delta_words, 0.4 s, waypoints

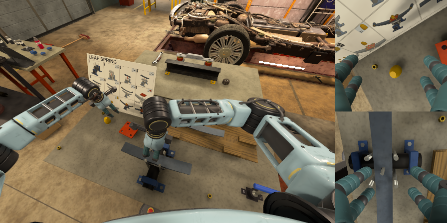R -44 470 194, -8 100 2, 32 0 95, 55, tips 18 -35 131, 19 35 131, -19 35 131, -19 -35 131. L -320 527 452, -6 92 39, 63 34 -70, 94, tips 18 55 131, 19 -56 131, -19 -55 131, -19 55 131. Base. Head -6 52. Camera 664, 0 79 62, 100 0 0

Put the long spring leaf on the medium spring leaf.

R right 85 down 39 away 143 tipaway 16 cw 3 tipleft 5 close 1t500500500i500500500m500501500r500500500 L right 1 tipaway 0i500500500m500500500r500501500 B500500500 E499500
